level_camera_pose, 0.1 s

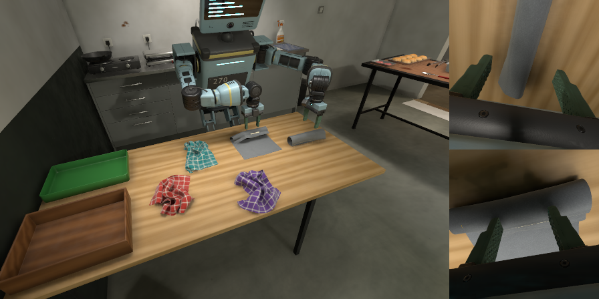R 130 606 1053, 0 100 -1, 94 0 34, 60. L 433 567 1002, -1 100 0, -35 -1 94, 80. Base. Camera 681, -2 59 81, 100 4 0
R533652513500600499594500534060 L608642500499600500465499594080 B500500500

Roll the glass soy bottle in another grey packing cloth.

R532653515
